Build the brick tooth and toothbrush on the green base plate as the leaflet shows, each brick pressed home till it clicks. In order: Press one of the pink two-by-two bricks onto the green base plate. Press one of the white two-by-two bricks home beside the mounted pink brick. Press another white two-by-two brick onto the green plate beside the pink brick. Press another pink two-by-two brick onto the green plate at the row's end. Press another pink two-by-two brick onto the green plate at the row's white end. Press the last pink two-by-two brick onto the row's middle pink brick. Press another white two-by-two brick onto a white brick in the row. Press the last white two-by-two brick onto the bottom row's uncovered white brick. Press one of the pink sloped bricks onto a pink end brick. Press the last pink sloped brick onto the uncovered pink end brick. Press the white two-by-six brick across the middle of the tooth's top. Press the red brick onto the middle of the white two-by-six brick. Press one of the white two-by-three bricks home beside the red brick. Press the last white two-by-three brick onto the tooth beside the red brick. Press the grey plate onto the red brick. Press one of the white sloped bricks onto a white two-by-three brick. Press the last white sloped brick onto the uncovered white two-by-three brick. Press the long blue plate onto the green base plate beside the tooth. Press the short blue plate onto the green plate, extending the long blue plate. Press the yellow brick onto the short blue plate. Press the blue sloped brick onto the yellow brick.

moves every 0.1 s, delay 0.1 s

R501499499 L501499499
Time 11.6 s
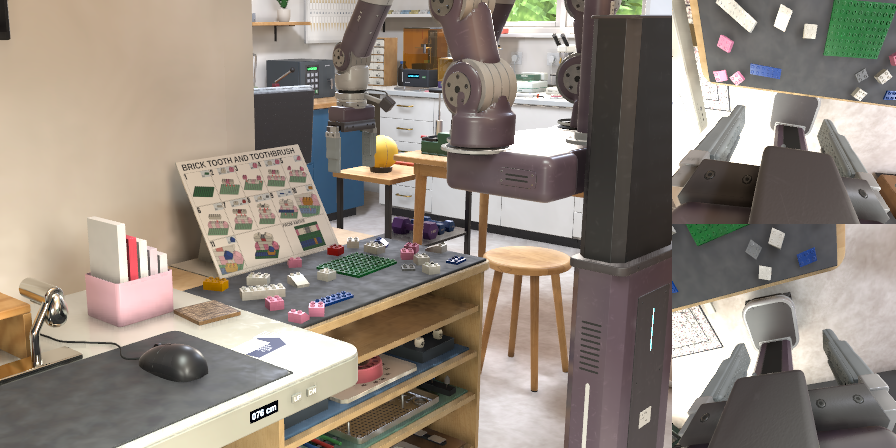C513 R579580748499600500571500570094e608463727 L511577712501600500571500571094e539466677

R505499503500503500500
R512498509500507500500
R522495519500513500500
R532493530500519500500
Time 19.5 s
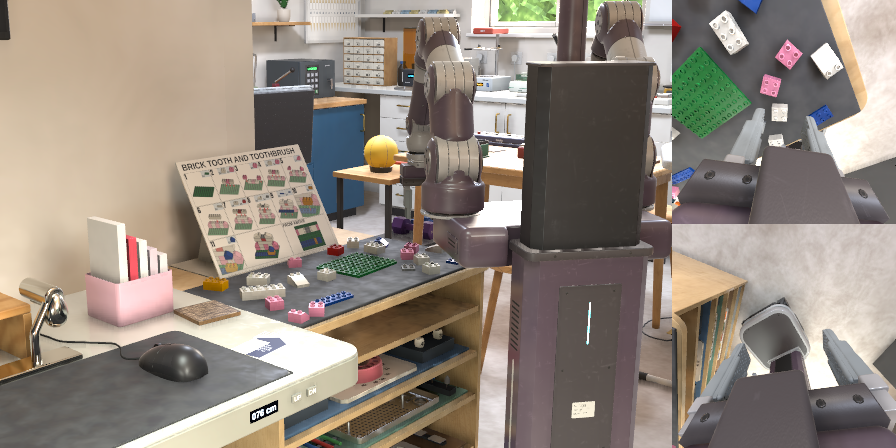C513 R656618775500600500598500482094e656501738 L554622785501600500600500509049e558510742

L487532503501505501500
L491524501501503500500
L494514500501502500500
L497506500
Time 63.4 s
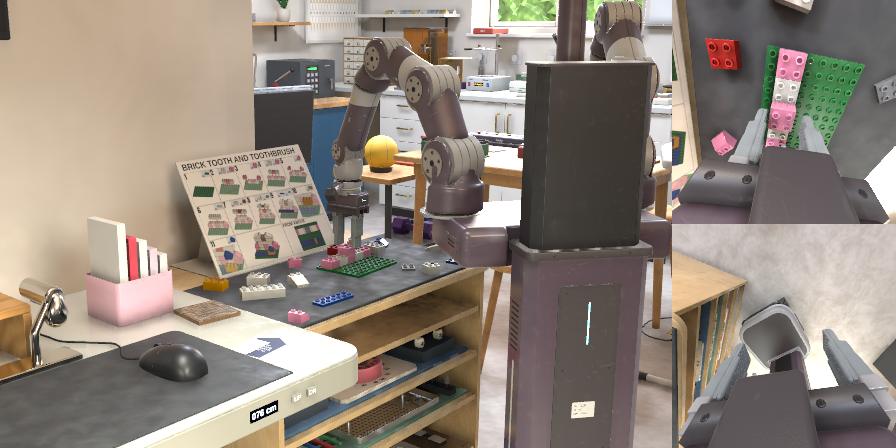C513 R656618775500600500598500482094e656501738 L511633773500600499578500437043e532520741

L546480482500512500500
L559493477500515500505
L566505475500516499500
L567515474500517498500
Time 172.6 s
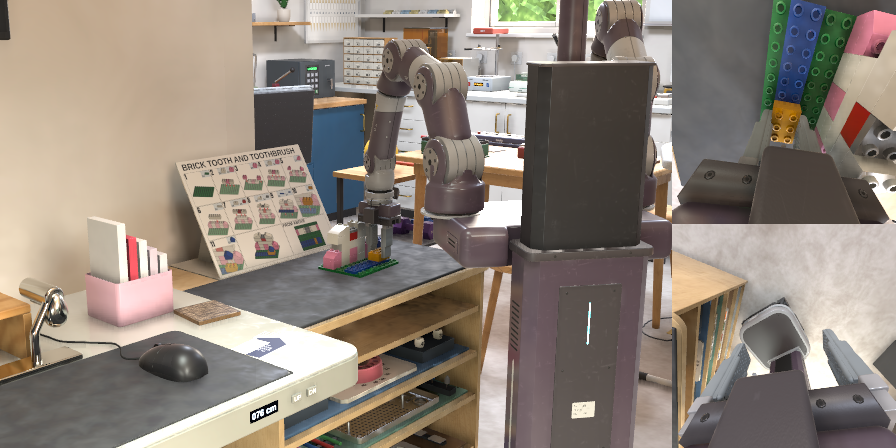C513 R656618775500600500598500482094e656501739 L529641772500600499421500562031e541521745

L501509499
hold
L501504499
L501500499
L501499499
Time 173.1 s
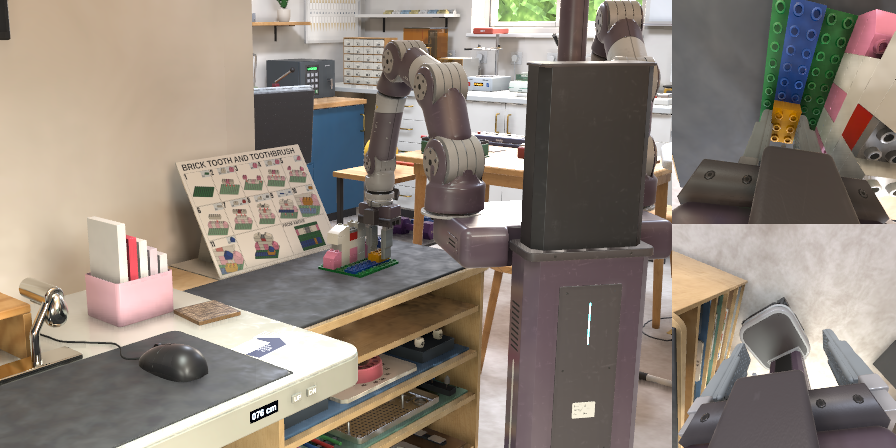C513 R656618775500600500598500482094e656501739 L529642772500600500421500562031e541521744

hold
hold
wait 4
L501499499500500500513
hold
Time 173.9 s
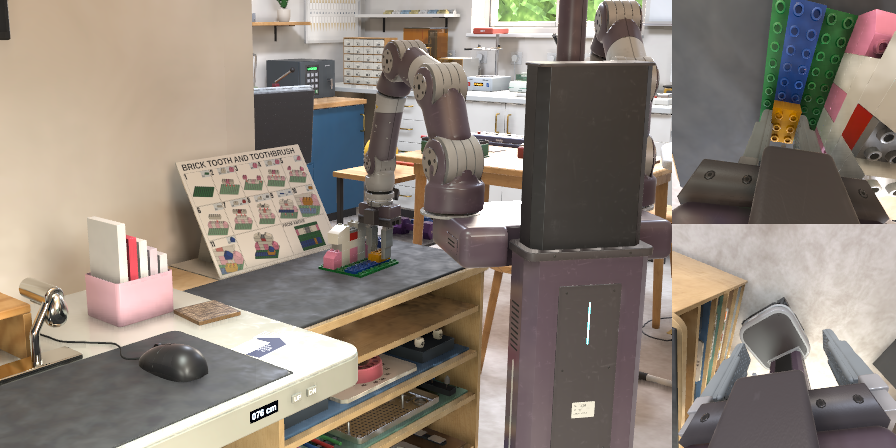C513 R656618775500600500598500482094e656501738 L529642772500600500421500562031e541521745

hold
hold
L500495499
L500489499
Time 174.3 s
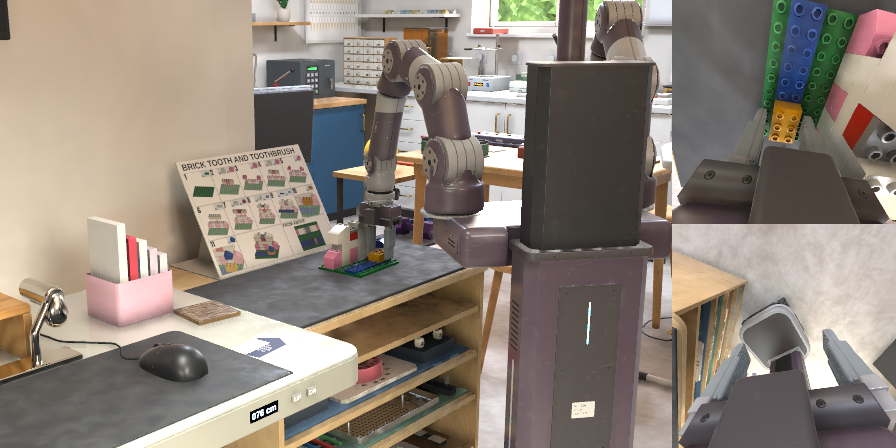C513 R656618775500600500598500482094e656501738 L529642772500600500421500562044e541521745

L500478499
L500464499
L501456502500502500500
L501454508500507500500
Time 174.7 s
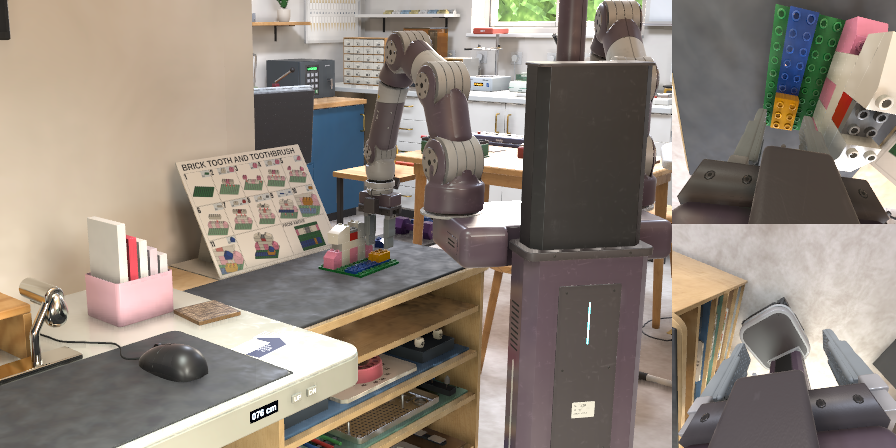C513 R656618775500600500598500482094e656501738 L529632772500600500421500562044e543515739

L501461519499515500500
L502473532499524500500
L503488541499531500505
L504502545500534500500
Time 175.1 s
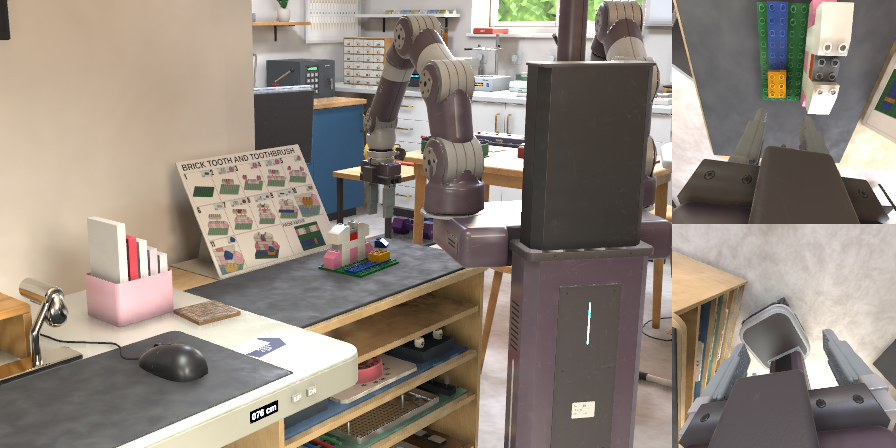C513 R656618775500600500598500482094e656501738 L530616780500600500436500577044e547509736

L504516546500535500500
L504529546501536500500
L503535545501535500500
L503537543501533500500
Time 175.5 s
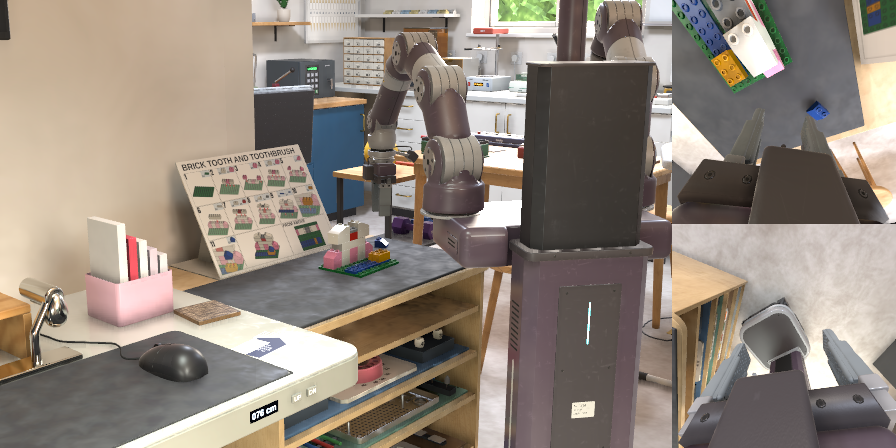C513 R656618775500600500598500482094e656501738 L532622800500600499483501599049e546519750

L503532536502528500500
L502522524502519500500
L501512513502511500500
L501504505
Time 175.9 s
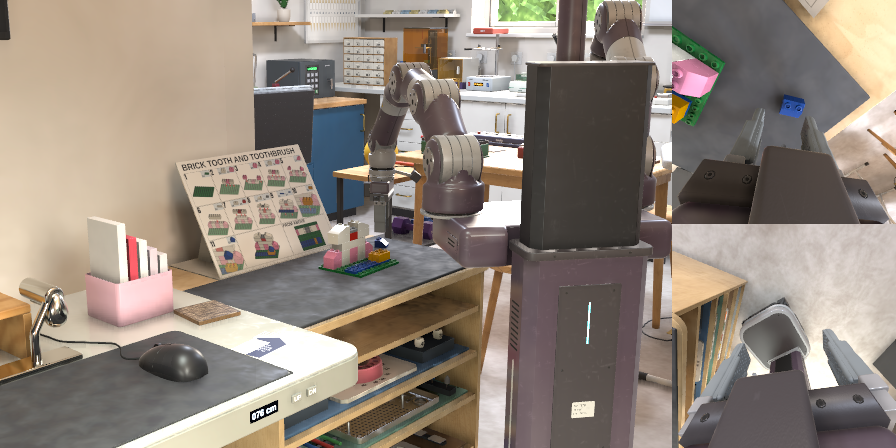C513 R656618775500600500598500482094e656501738 L533636815500600499523501597049e546535762

hold
hold
L499505501
L499511502
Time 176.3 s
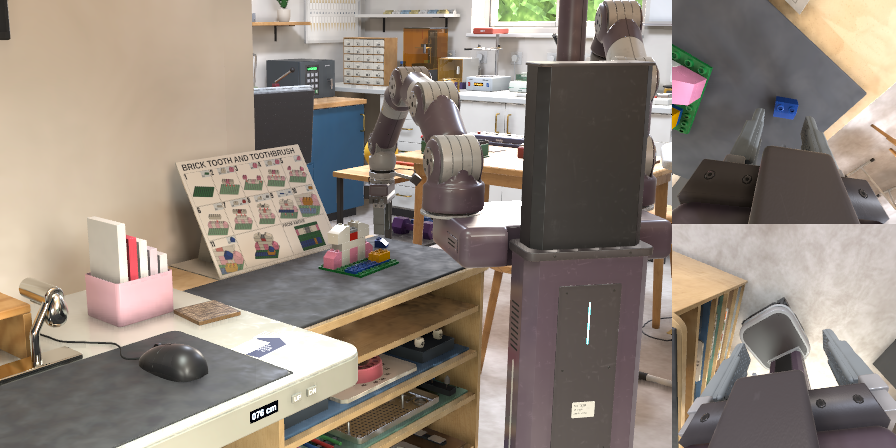C513 R656618775500600500598500482094e656501738 L533637817500600500527500596049e546538763

L499517501
L500519500
L500514499
L500506499500500501472
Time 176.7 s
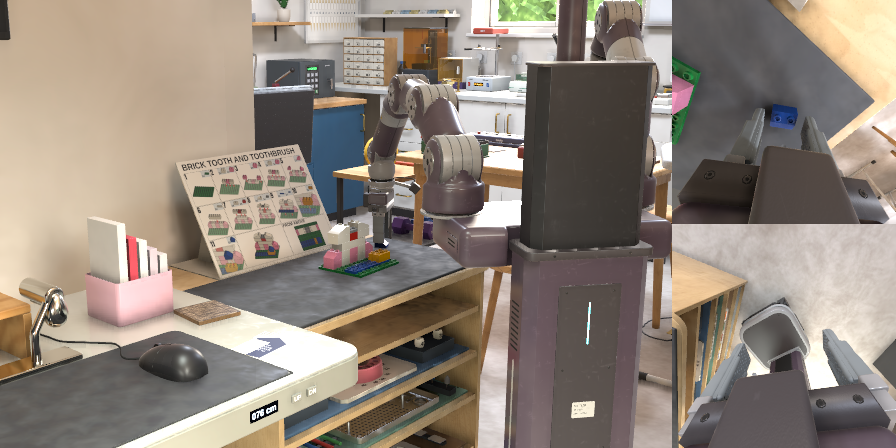C513 R656618775500600500598500482094e656501738 L533644817500600500527500596049e545542765

L500501499
hold
hold
L500498499500500500490
L500492496500498500490
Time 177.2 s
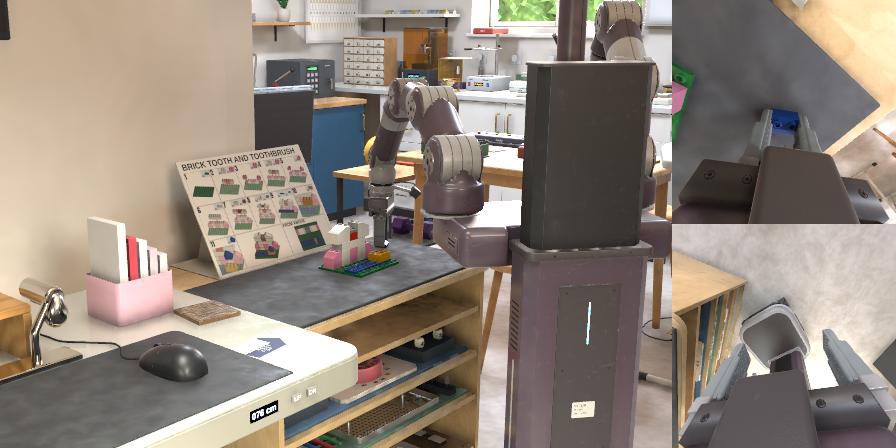C513 R656618775500600500598500482094e656501738 L533646817499600500527500596031e545543766

L500484491500494500500
L500470481500486500500
L499458470500478499500
L498451461500471499500
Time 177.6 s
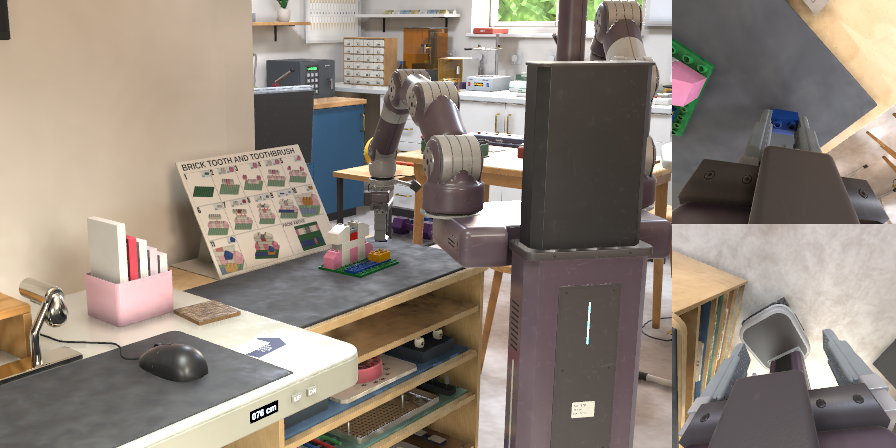C513 R656618775500600500598500482094e656501738 L533639814499600500517500599031e546536762

L498450456499468499500
L498457455498466499500
L498468455498466499500
L498483455498466500500
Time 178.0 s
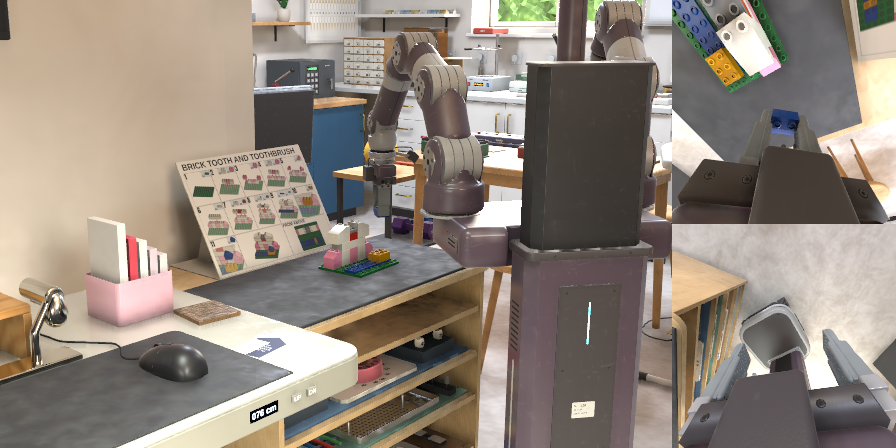C513 R656618775500600500598500482094e656501738 L531619796500600501471499596031e547515746

L498498456499467500500
L499513462499471499500
L499526469499477499500
L499535481499486500500
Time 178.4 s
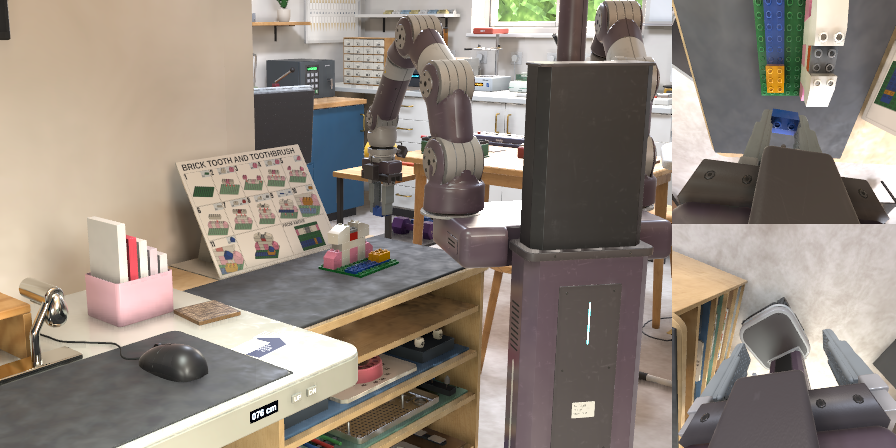C513 R656618775500600500598500482094e656501739 L531617778500600500430500572031e547508735

L500537491500494501500
L500529497
L501518499
L501507499
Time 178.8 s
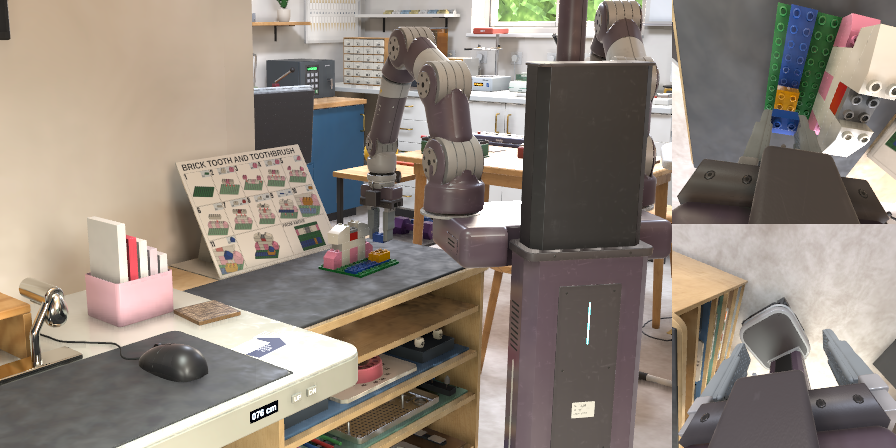C513 R656618775500600500598500482094e656501738 L530633773500600499421501562031e544516741

L500501500
hold
hold
L501502499500500499500
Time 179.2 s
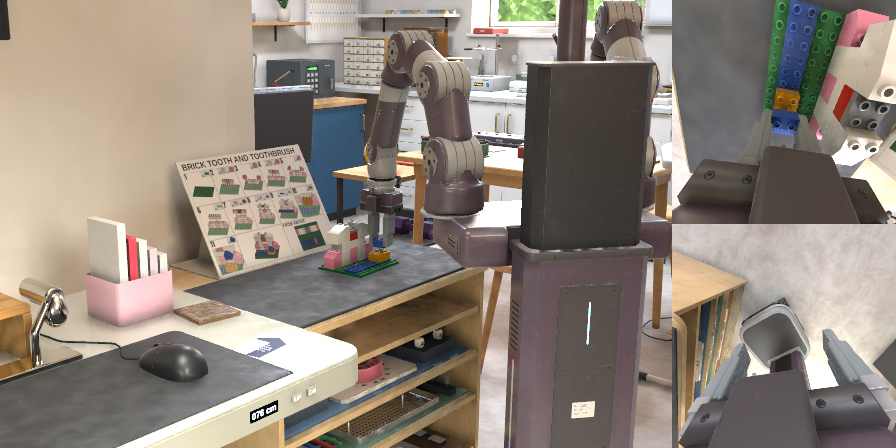C513 R656618775500600500598500482094e656501738 L530634773500600500422500562031e544516741

L501504499
L500504499
L500502499500500500500
L500502499
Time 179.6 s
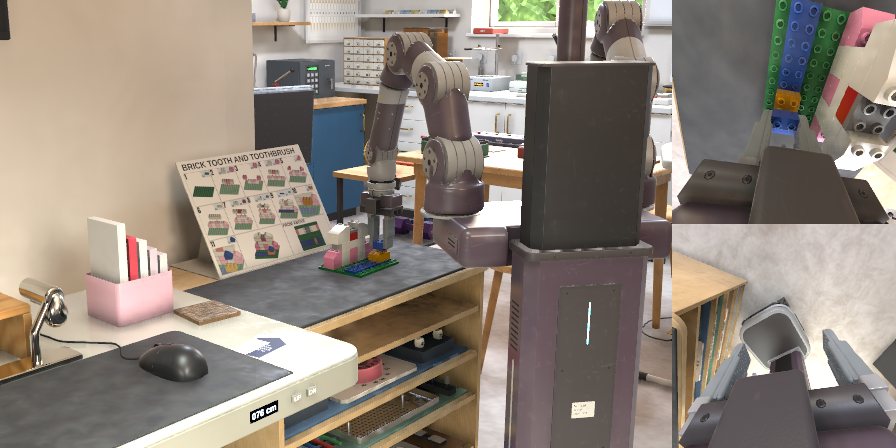C513 R656618775500600500598500482094e656501739 L530636773501600500422501562031e543518742

L500502499
L500504500
L501507499
L501510499
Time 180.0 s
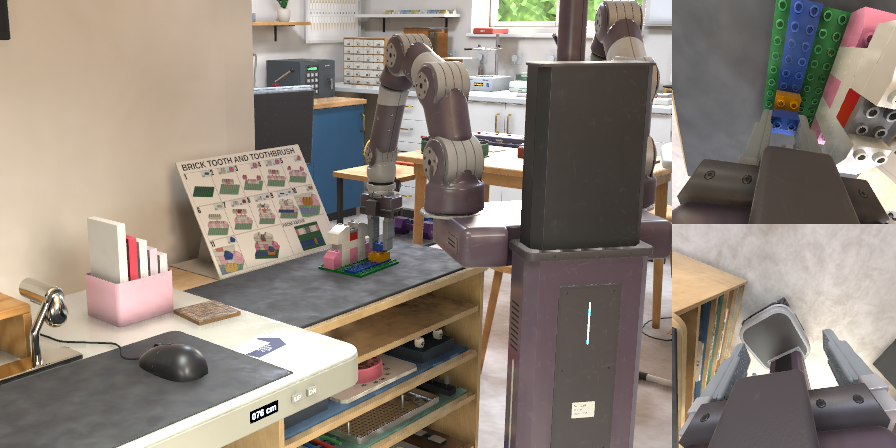C513 R656618775500600500598500482094e656501739 L530637773500600499421501562031e543518742

L501509499
L501508499
hold
L501504499
